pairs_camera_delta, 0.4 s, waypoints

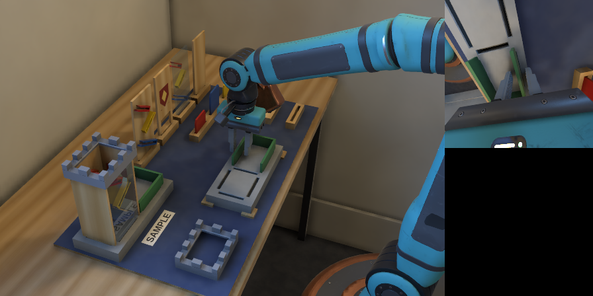R 45 1 1313, 0 80 60, -93 -23 30, 28. Camera 842, 0 -80 -60

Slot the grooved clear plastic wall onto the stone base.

position x=-1 y=-25 z=-16
